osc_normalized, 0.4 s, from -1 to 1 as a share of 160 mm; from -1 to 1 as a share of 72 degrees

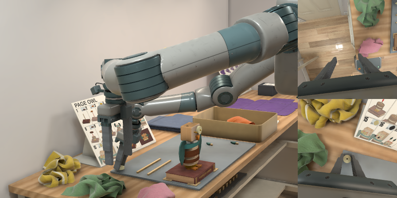R 783 32 34, 34 4 -94, 14 -99 0, 31. L 497 400 229, -1 0 -100, 4 -100 0, 88. Base. Camera -331 1461 680, 55 -81 -20, -83 -55 -3

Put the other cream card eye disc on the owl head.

[-0.078, 0.005, 0.277, 0.002, -0.040, 0.033, 1.00, 0.000, 0.000, 0.000, 0.000, 0.000, 0.000, -0.37, 0.000, 0.000, 0.000]
